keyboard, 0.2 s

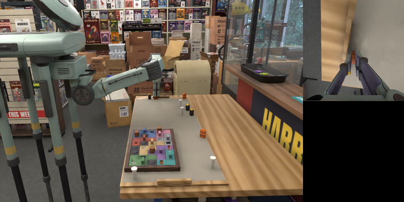R 21 497 1530, 0 100 0, 19 0 -98, 9. Base. Camera 550, -1 34 94, 100 2 0

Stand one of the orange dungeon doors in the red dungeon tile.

> a3 r20 s19 q3 x9
